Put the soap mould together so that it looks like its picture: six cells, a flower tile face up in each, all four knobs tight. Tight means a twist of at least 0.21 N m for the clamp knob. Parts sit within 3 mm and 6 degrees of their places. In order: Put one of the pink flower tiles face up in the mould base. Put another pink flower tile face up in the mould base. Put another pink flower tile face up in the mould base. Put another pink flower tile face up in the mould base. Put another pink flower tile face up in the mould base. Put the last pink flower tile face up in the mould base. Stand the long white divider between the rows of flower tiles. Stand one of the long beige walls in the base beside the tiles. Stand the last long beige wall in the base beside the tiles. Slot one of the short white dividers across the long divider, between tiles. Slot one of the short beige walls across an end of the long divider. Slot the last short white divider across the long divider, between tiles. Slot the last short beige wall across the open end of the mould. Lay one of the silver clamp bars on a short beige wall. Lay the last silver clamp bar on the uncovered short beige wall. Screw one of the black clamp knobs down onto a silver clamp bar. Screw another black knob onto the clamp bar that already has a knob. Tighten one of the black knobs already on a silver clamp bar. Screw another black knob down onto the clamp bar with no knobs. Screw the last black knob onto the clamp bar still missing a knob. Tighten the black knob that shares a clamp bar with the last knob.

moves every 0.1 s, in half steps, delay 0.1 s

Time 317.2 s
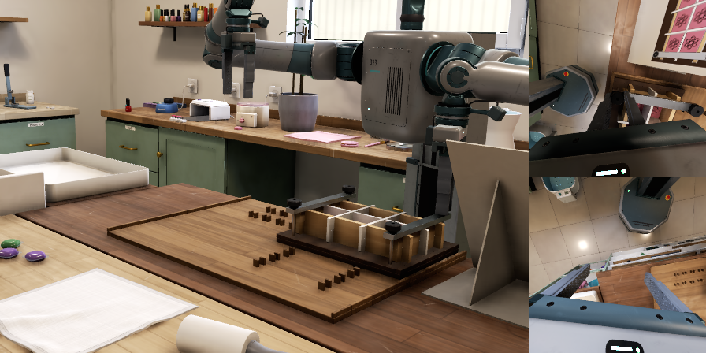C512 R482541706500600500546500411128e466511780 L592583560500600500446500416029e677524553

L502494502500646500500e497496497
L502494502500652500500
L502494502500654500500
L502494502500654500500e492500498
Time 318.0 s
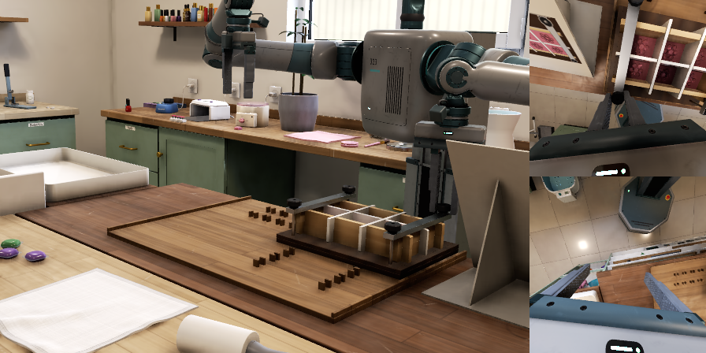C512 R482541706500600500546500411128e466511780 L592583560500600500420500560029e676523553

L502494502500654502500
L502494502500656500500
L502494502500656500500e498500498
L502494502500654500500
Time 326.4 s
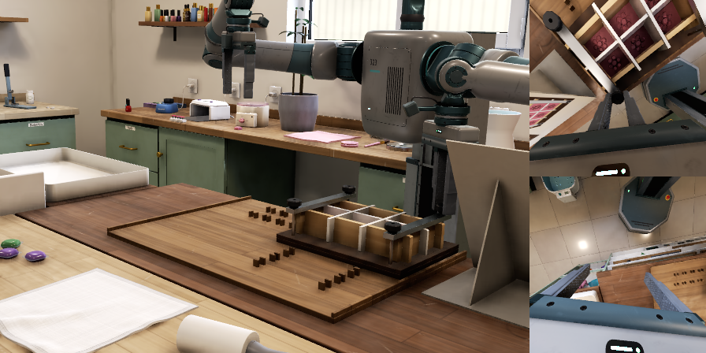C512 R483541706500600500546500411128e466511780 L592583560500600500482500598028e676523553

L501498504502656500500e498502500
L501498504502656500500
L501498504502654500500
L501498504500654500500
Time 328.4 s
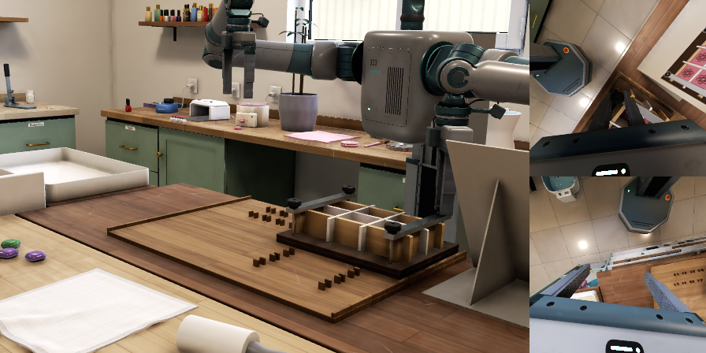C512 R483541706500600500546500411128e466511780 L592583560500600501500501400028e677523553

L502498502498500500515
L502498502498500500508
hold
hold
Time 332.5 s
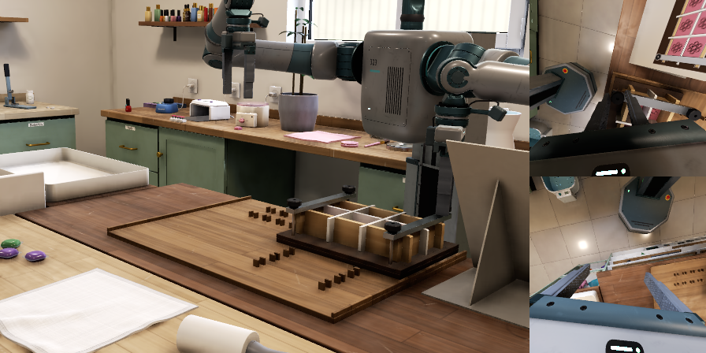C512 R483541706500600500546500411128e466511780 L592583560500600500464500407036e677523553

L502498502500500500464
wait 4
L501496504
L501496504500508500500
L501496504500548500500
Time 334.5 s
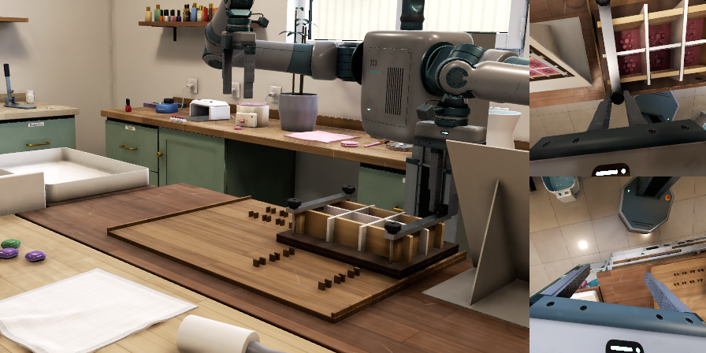C512 R482541706500600500546500411128e466511780 L592583560500600500434500575029e676523553

L501496504500656500500
L501496504500656500500
L502496502500654500500
L502496502500654500500e496502499
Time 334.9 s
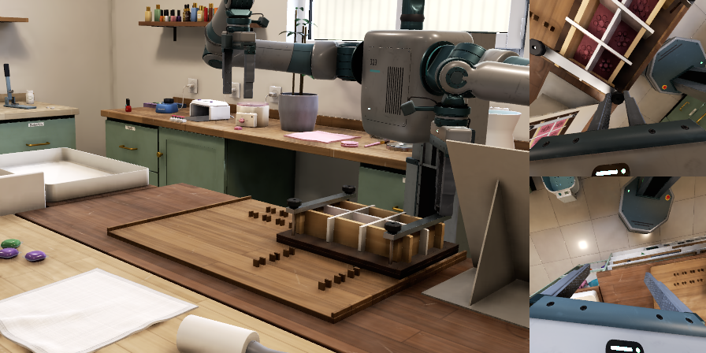C512 R483541706500600500546500411128e466511780 L592583560500600500513500599029e676523553

L502496502500654500500
L502496502500654500500
L502496502500656500500
L502496502500656500500
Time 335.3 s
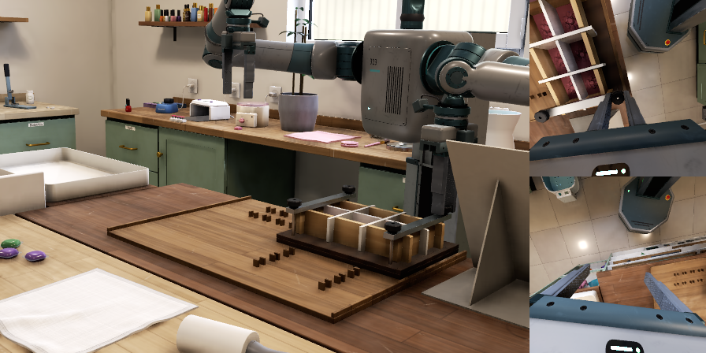C512 R482541706500600500546500411128e466511780 L592583560500600500582500557029e676524553

L502496502500656500500e498498498
L502496502500654500500
L502496502500654500500
L502496502500654500500e496502499
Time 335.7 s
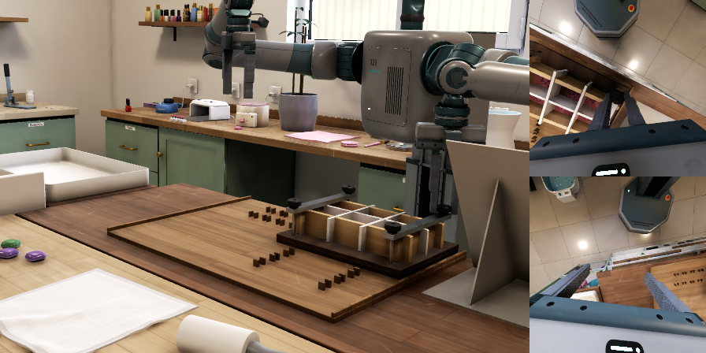C512 R483541706500600500546500411128e466511780 L592583560500600500594500466029e676523553

L502496502500654500500
L502496502500654500500
L500496502500648500500
L500496502500608500500
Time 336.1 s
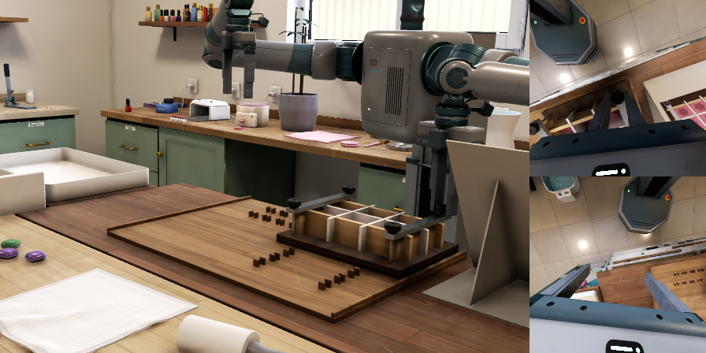C512 R483541706500600500546500411128e466511780 L592583560500600500537500407029e677523553

L499496504500562500500
hold
L501496504500508500500
hold
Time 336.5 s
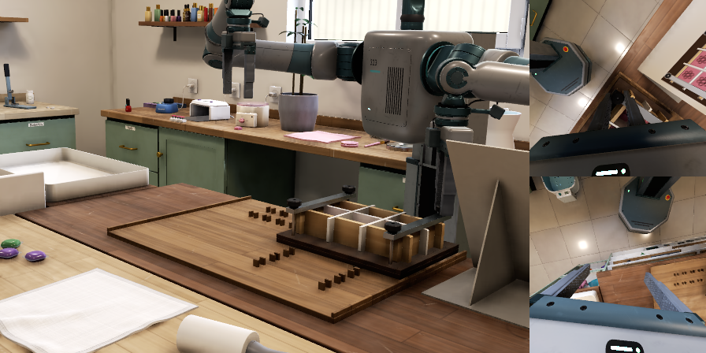C512 R483541706500600500546500411128e466511780 L592583560500600500502500400029e676523553

hold
hold
L502496502500500500515
L502496502500500500507
hold
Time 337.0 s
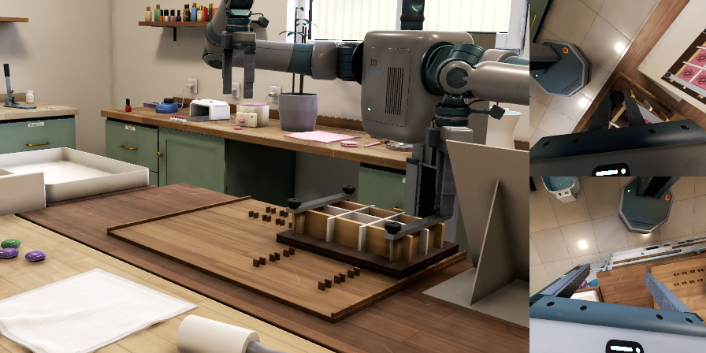C512 R483541706500600500546500411128e466511780 L592583560500600500500500400043e676523553

hold
L500498502
hold
L500498502500474500500
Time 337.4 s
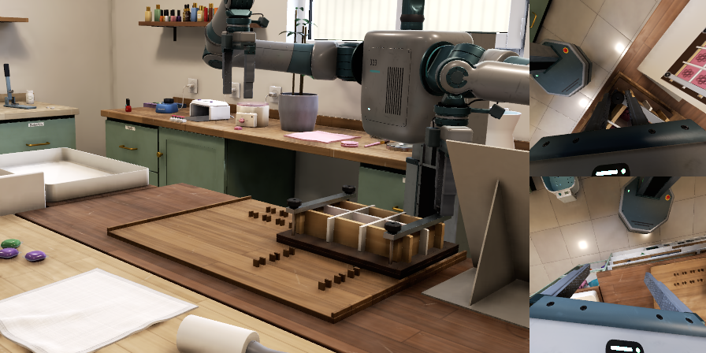C512 R483541706500600500546500411128e466511780 L592583560500600500500500400036e676523553

L502498502500430500500e496504499
L502498502500386500500
L502498502500360500500
L502498502500350500500
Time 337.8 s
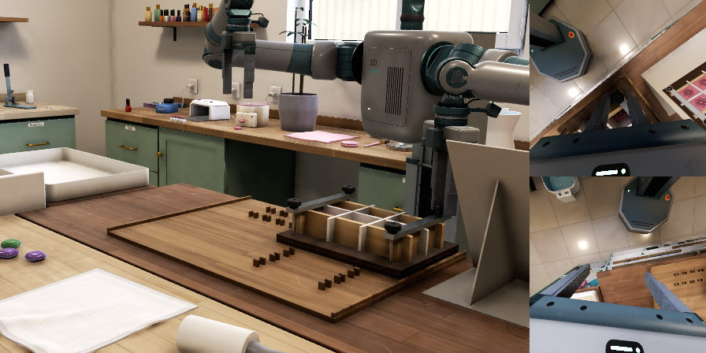C512 R483541706500600500546500411128e466511780 L592583560500600500547500412036e676523553

L502498502500346500500e496500499
L501498504500346500500
L502498502500344500500
L502496502500344500500
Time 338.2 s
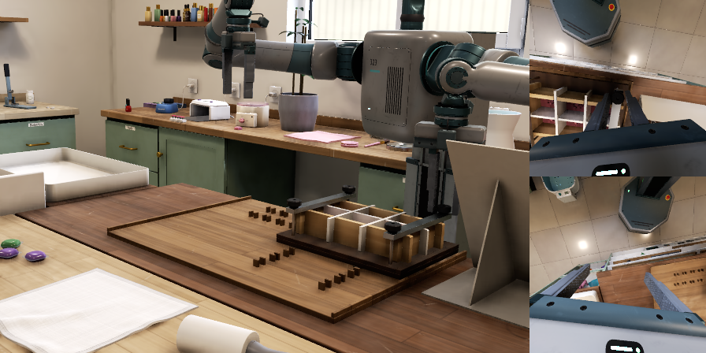C512 R482541706500600500546500411128e466511780 L592583560500600500597500476036e676523553

L502498502500344500500e494500499
L500496502500346500500
L502498502500346500500
L502498502500346500500
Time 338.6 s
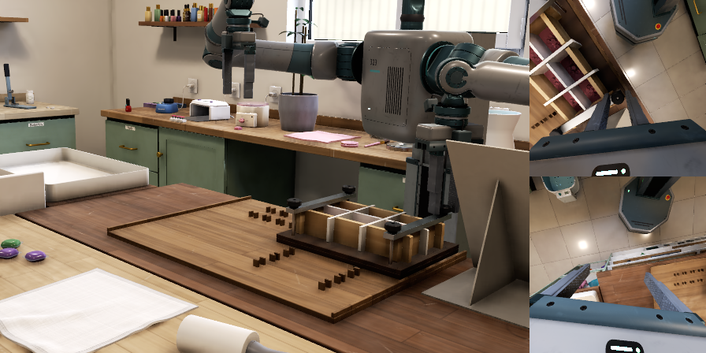C512 R483541706500600500546500411128e466511780 L592583560500600500582500557036e676523553

L502498502500344500500e498502500
L502498502500344500500
L502498502500344500500
L502498502500346500500
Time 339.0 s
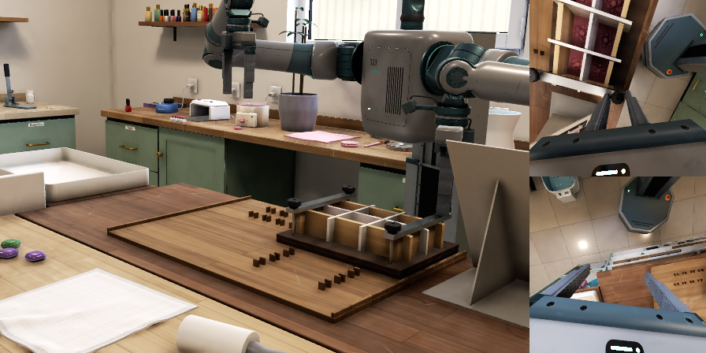C512 R483541706500600500546500411128e466511780 L592583560500600501512499599036e676524553

L501498504498346500500
L499496504498346500500e497500497
L499498504498344500500
L500498502500344500500
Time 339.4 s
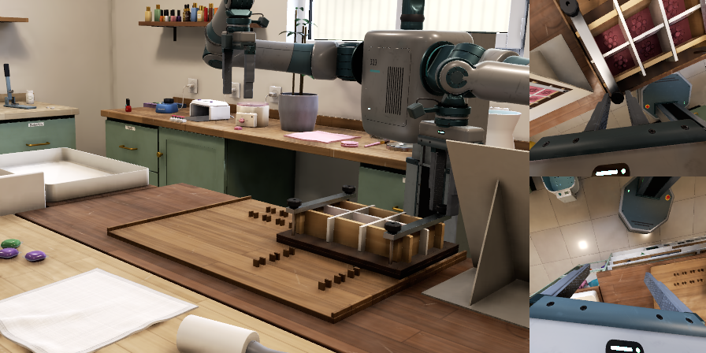C512 R483541706500600500546500411128e466511780 L592583560500600500434500575036e676523553

L502498500500344500500
L502498502500346500500
L502498502500366500500e496502499
L502498502500410500500
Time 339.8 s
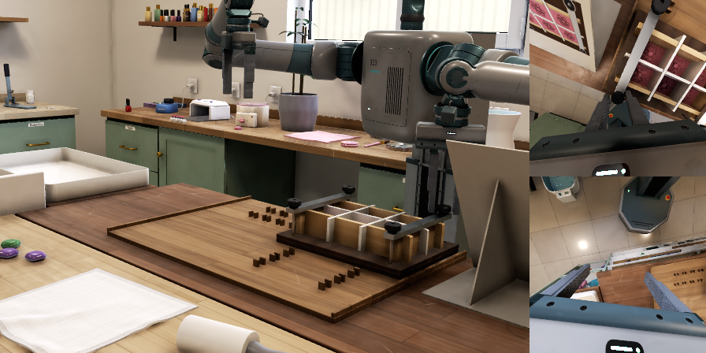C512 R483541706500600500546500411128e466511780 L592583560500600500400500501036e676523553

hold
hold
hold
hold
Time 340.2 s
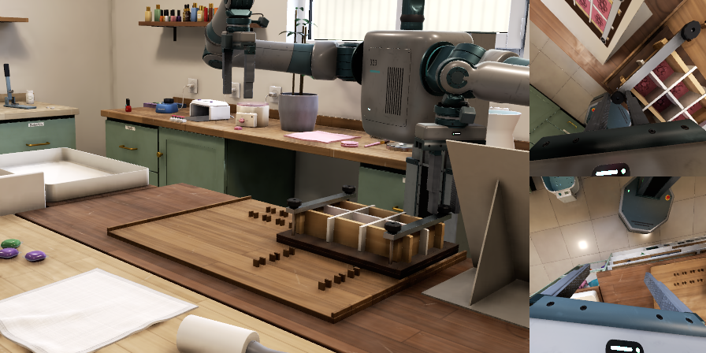C512 R483541706500600500546500411128e466511780 L592583560500600500402500481036e676524553

L501498504500500500464
hold
hold
hold
hold
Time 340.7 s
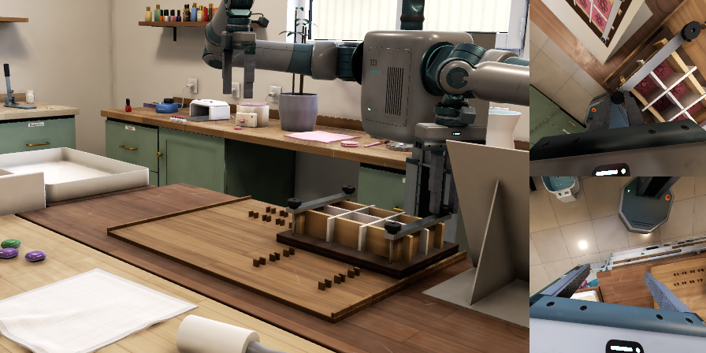C512 R483541706500600500546500411128e466511780 L592583560500600500402500481028e676524553

L502496502
L502496502500506500500
L502496502500542500500
L502496502500588500500
L502496502500626500500
L502496502500646500500
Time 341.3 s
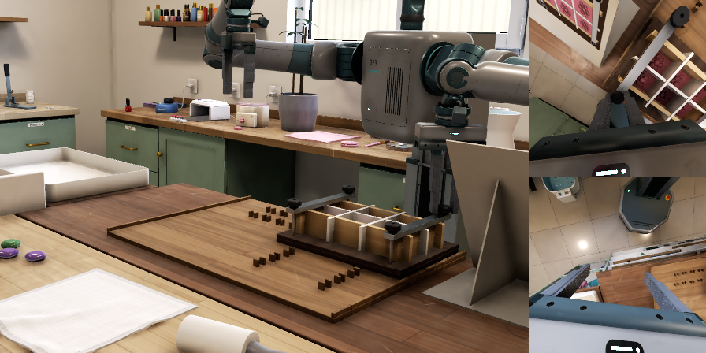C512 R482541706500600500546500411128e466511780 L592583560500600500401500517028e676523553

L502496502500652500500e498498498
L502496502500654500500
L502496502500654502500
L502496502500654502500e494502501
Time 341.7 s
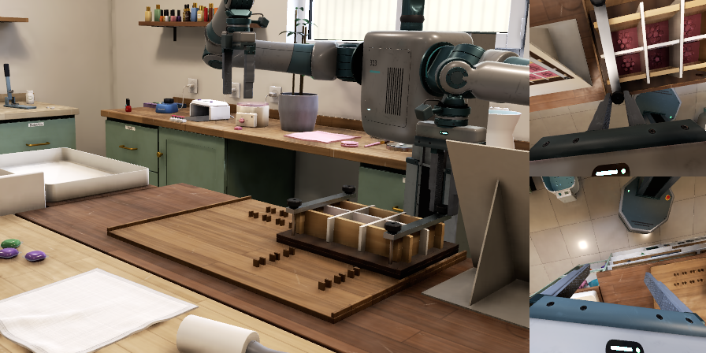C512 R482541706500600500546500411128e466511780 L592583560500600500446500584028e676523553

L501496504500654502500
L501496504500654500500
L501496504500654500500
L501496504500654500500e498498498
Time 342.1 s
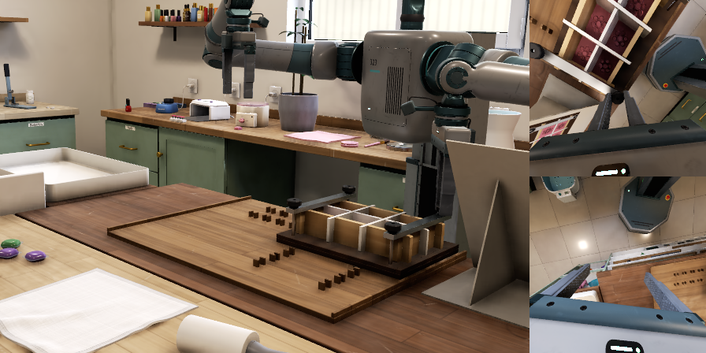C512 R483541706500600500546500411128e466511780 L592583560500600500527500596028e676523553

L502496502500654500500
L502496502500654500500
L502496502500654500500e496500499
L501496504500656500500
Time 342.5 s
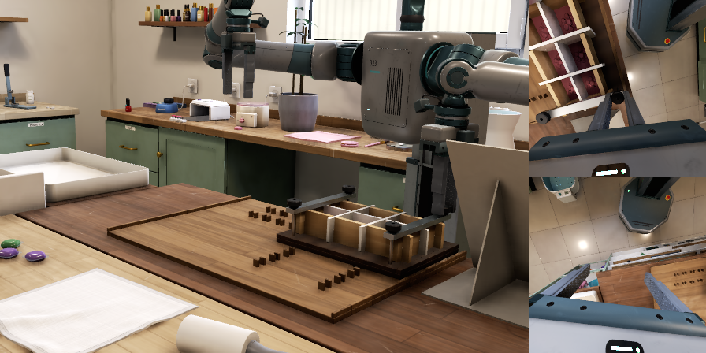C512 R483541706500600500546500411128e466511780 L592583560500600500589500546028e677523553

L501496504500646500500
L501496504500608500500
hold
hold
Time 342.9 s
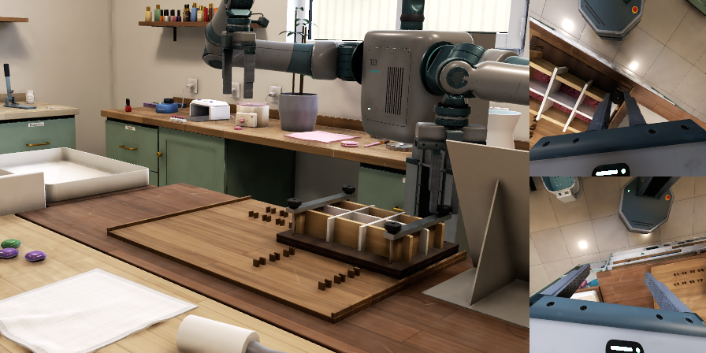C512 R482541706500600500546500411128e466511780 L592583560500600500599500484029e677523553

hold
hold
L500498502500502500514
L500498502500502500513
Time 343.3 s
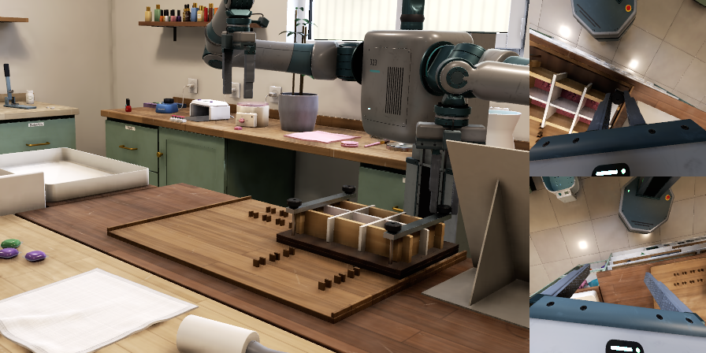C512 R483541706500600500546500411128e466511780 L592583560500600500598500481034e677523553

hold
L502498502
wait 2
L502496502
L502488502
L502474502
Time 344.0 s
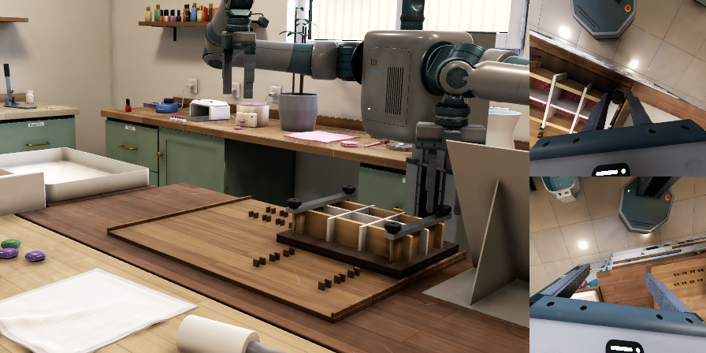C512 R483541706500600500546500411128e466511780 L592583560500600501598500480042e676523553

L498452500
L497426497
L488412489498474500500
L480410481500432500500
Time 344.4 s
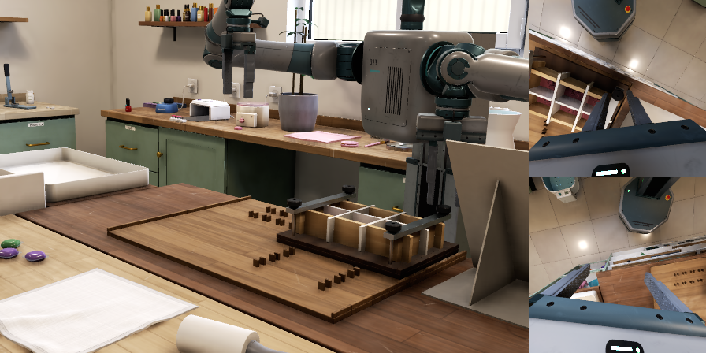C512 R483541706500600500546500411128e466511780 L592576560500600500598500480042e675521552

L472422471500390500500
L467438466500366500500
L465456464500358500500
L463468463500356500500
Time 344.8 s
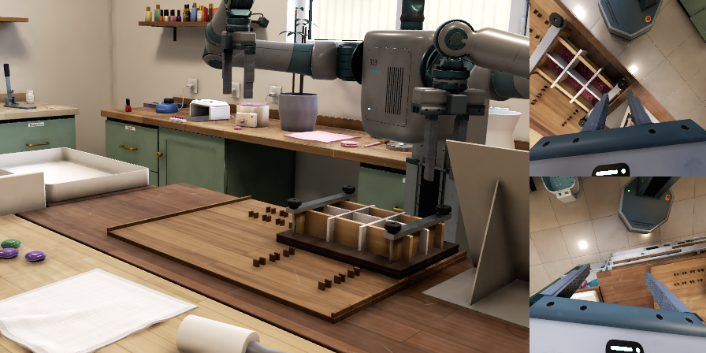C512 R482541706500600500546500411128e466511780 L587564555500600500593500536042e669515549

L463476463500354500500
L463482463500354500500
Re502502498 L465486464498354500500e464468488
L465492464498354500500e465468490
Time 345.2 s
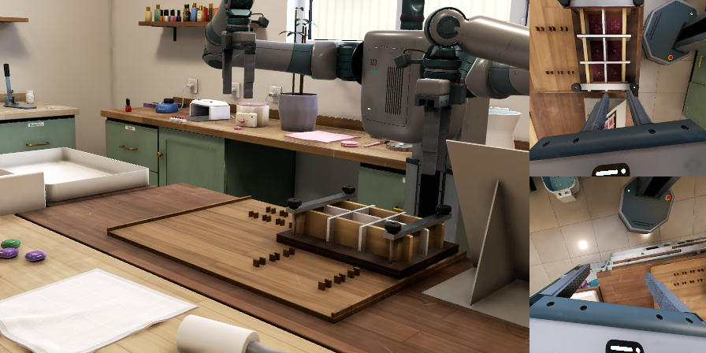C512 R483541706500600500546500411128e466511780 L582560549500600501549500587042e665512547

L467494464498354500500
L467496464498354502500
L467496464498354502500
L465500466498354500500
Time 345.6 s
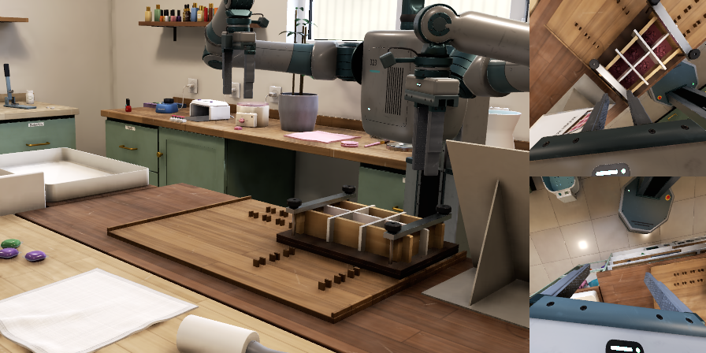C512 R482541706500600500546500411128e466511780 L576560543500600500462500593042e658507545

L465502466500354500500e461472491
L465506466500354500500
L465508464498354502500
L463514461498354502500
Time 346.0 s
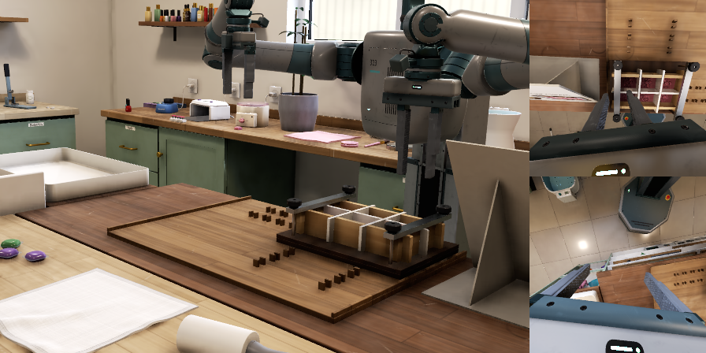C512 R482541706500600500546500411128e466511780 L570560537501600501407500537042e653504544

L463522461498354500500e457478492
L462532461498354500500
L465546464498366500500
L468562468498384502500
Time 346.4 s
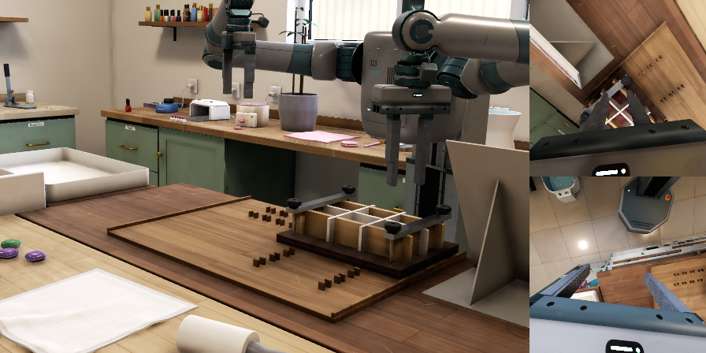C512 R483541706500600500546500411128e466511780 L565564531501600501405501469042e648502543

L477568476498418502500
L485564484498452502500
L493554492
L498546500
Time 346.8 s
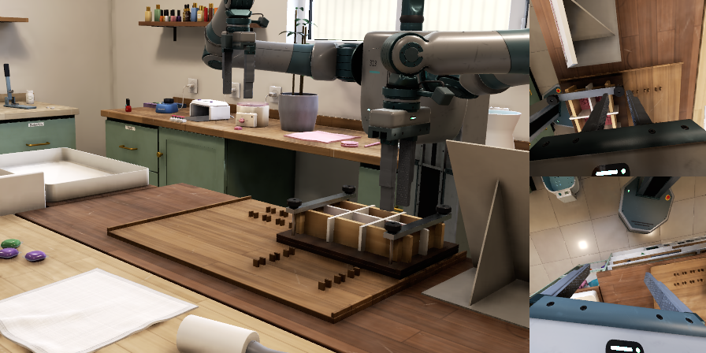C512 R482541706500600500546500411128e466511780 L560574526501600500434500425042e644502542

L502536502
L502530502
L502522502
L502514502
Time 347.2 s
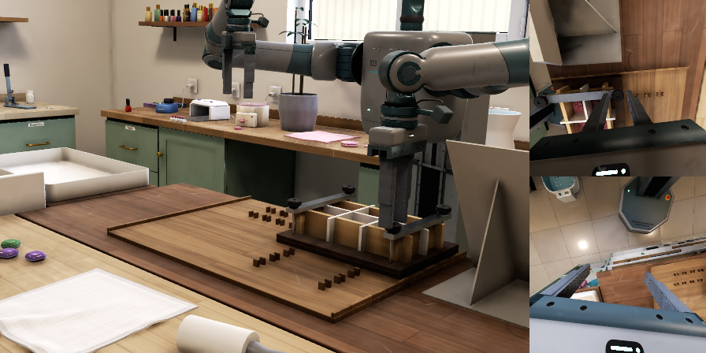C512 R483541706500600500546500411128e466511780 L560581526500600500436500423042e643504542

L502506502
hold
hold
L502498502500500500460
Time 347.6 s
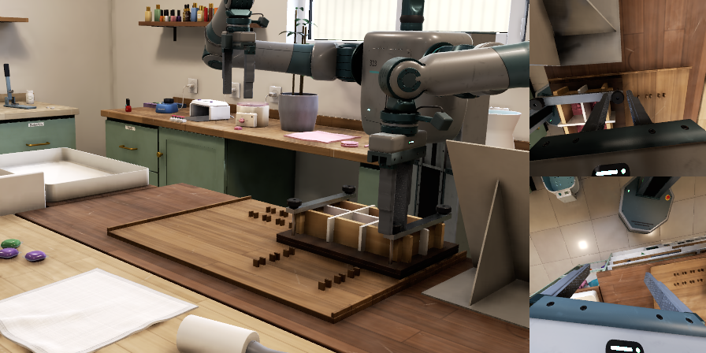C512 R483541706500600500546500411128e466511780 L560583526500600500436500423042e643505542

L502498502500500500460
L502498502500500500471
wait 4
L502498502500528500500
L502498502500574500500
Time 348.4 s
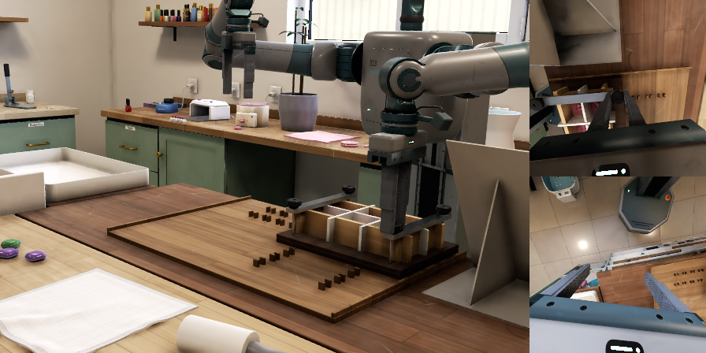C512 R482541706500600500546500411128e466511780 L560583526500600500436500423029e643505542

L502498502500616500500
L502498502500642500500
L502498502500650500500
L502498500500654500500
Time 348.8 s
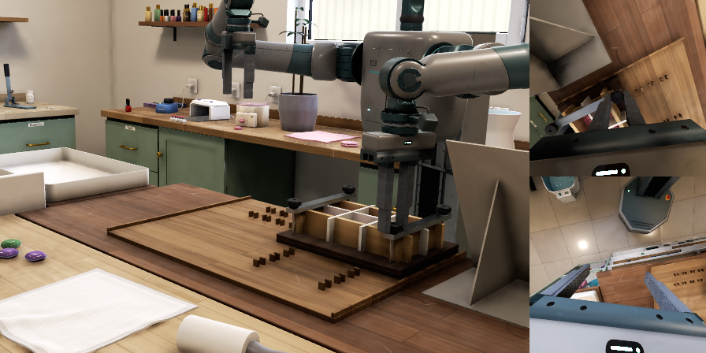C512 R483541706500600500546500411128e466511780 L560583526500600500404500472029e643506542

L502498500500654500500e494498499
L502498500500654500500
L502498502500654500500
L502498502500656500500
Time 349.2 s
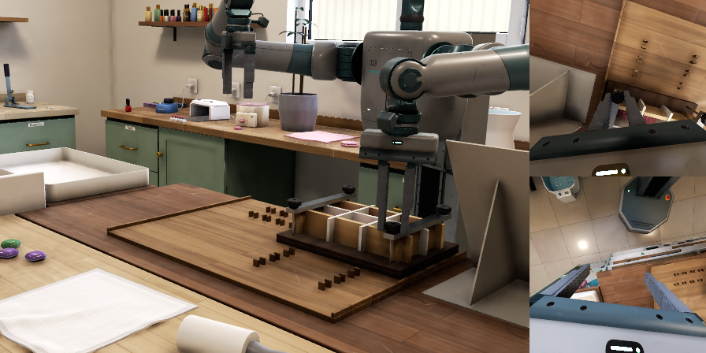C512 R482541706500600500546500411128e466511780 L560583526500600500410500543029e644506542

L502498502500656500500e492500498
L502498502500656500500
L502498502500656500500
L502498502500656500500
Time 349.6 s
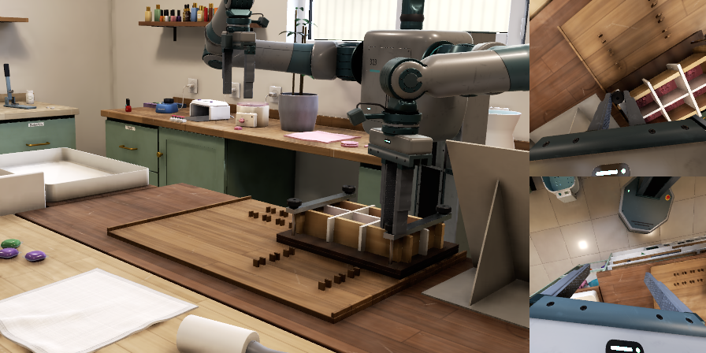C512 R482541706500600500546500411128e466511780 L560583526500600500482500598029e644507541

L502498502500656500500e492494500
L502498502500656500500
L502498502500656500500
L502498502498656500500
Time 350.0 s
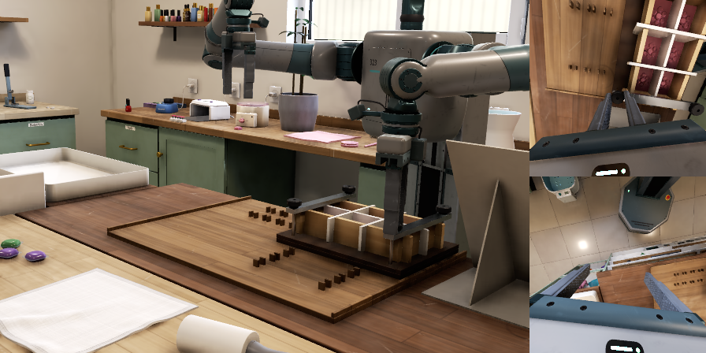C512 R483541706500600500546500411128e466511780 L560583526500600500561500579029e643507542

L502498502500656500500
L501498504500656500500e494498499
L501498504500656500500
L501498504500626500500
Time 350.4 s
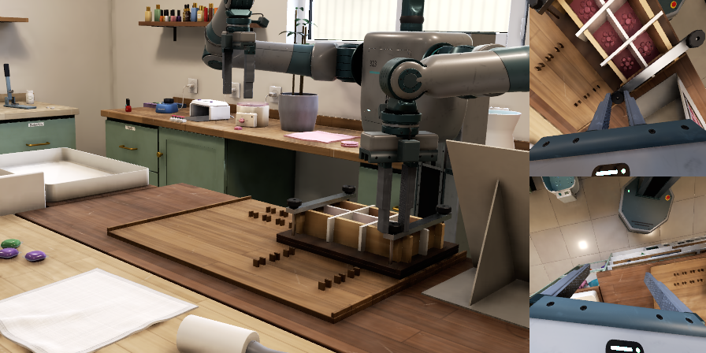C512 R482541706500600500546500411128e466511780 L560583525500600500600500508028e643507541

L501498504500582500500
L502498502
hold
hold
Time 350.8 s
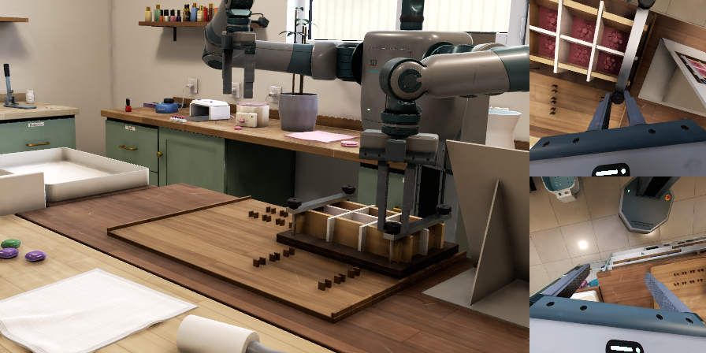C512 R483541706500600500546500411128e466511780 L560583526500600500593500464029e643507541

hold
L502498502498524500500
L502498502500544500500
L502498502500544500500
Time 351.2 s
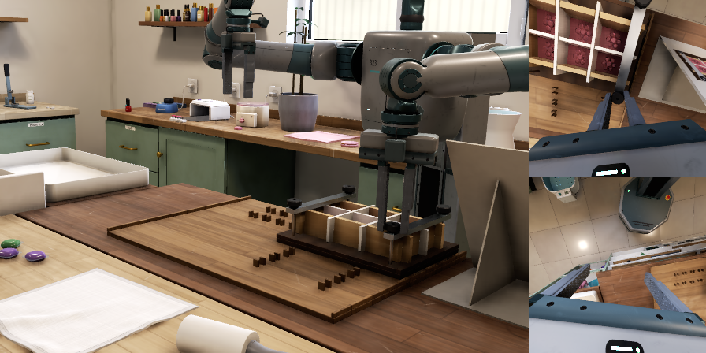C512 R482541706500600500546500411128e466511780 L560583526500600500591500459029e643507541

hold
hold
hold
hold
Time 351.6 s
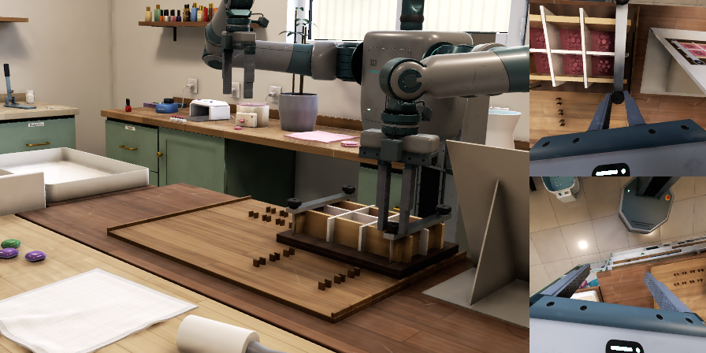C512 R482541706500600500546500411128e466511780 L560583526500600500584500446028e643508541

hold
L502498502498504500522
hold
hold
hold
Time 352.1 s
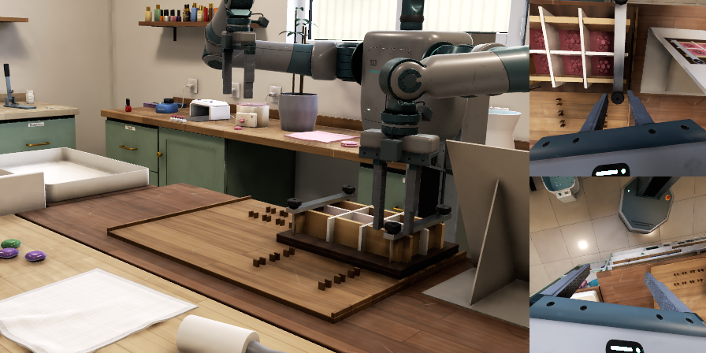C512 R483541706500600500546500411128e466511780 L560583526500600500584500445050e643508541

L502496502500500500500
hold
L502490502
L502478502
L501460504
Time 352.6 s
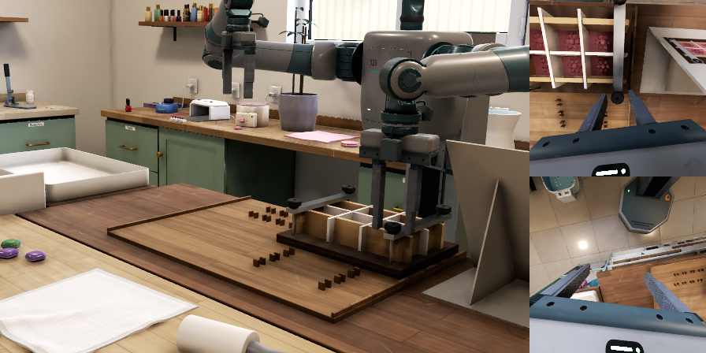C512 R483541706500600500546500411128e466511780 L560582526500600500583500445050e644507541

L501438504
L499414512e498474502
L497390524e493464503
L495378542
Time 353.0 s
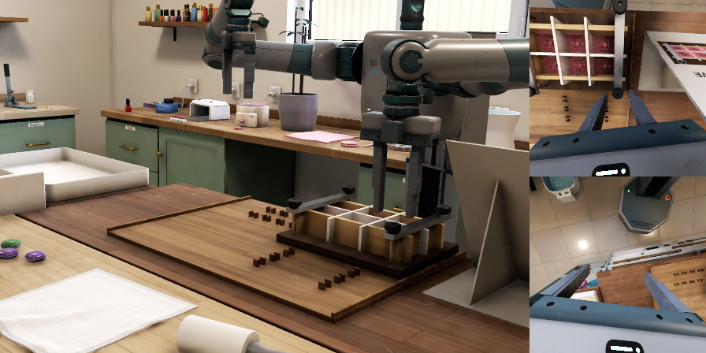C512 R483541706500600500546500411128e466511780 L560571527500600500584500445050e644504542

L493380560
L492396566
L493420560
L496446546
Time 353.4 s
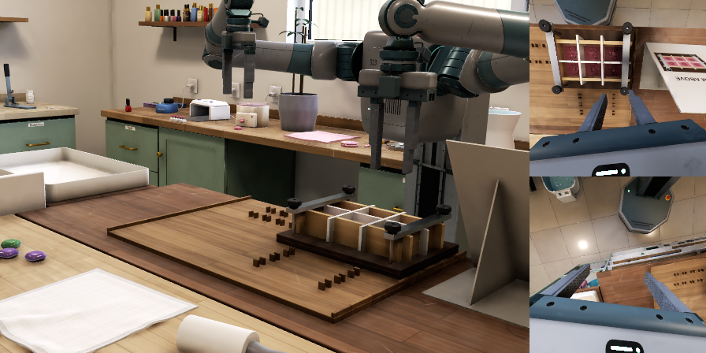C512 R482541706500600500546500411128e466511780 L558554536500600499583500445050e643499542

hold
hold
hold
hold
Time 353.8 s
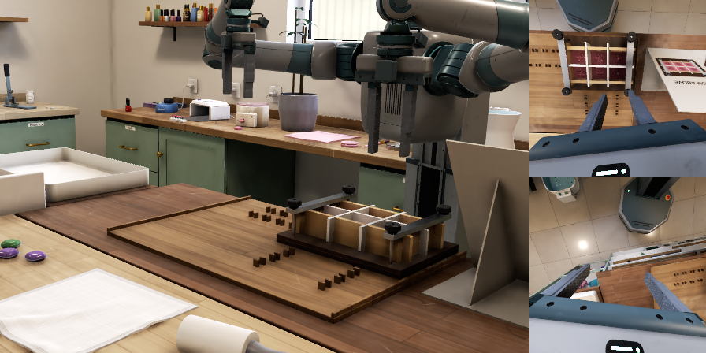C512 R482541706500600500546500411128e466511780 L558551539500600500583500445050e642498542

hold
hold
hold
hold
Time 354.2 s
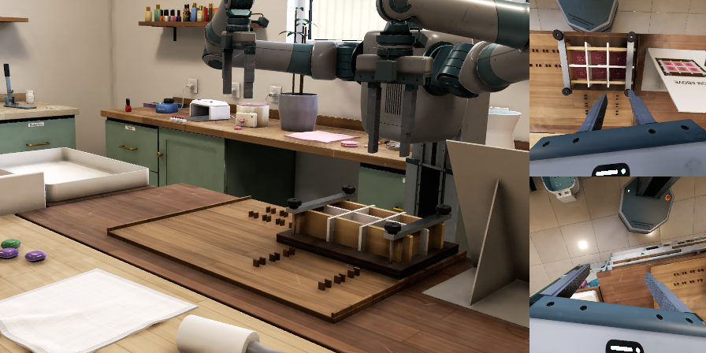C512 R482541706500600500546500411128e466511780 L558551539500600500583500445050e642498542

hold
hold
hold
hold
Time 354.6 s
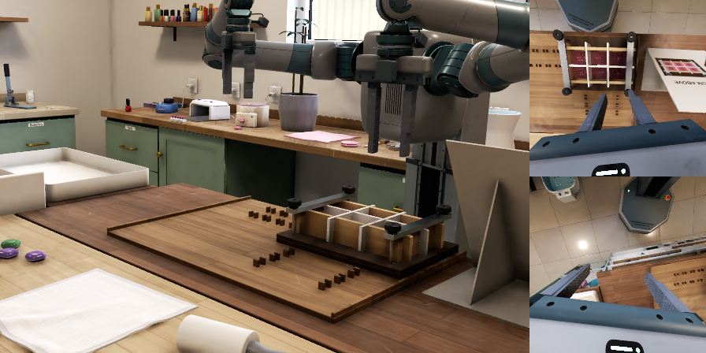C512 R483541706500600500546500411128e466511780 L558551539500600500583500445050e642498542

done
